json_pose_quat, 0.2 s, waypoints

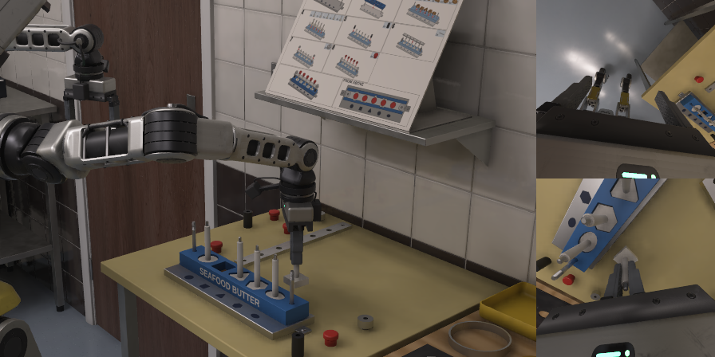R 256 -627 95, -1 0 -100, 86 50 -1, 11. L 401 -48 248, 0 0 -100, 0 -100 0, 110. Base. Camera -1106 -1205 757, 86 40 -32, 43 -90 0
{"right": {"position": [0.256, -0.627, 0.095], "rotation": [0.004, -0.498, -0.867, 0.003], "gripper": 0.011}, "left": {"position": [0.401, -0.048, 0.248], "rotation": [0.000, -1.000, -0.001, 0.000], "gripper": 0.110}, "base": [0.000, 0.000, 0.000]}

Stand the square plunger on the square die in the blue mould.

{"right": {"position": [0.273, -0.579, 0.112], "rotation": [0.003, -0.486, -0.874, -0.002], "gripper": 0.000}}
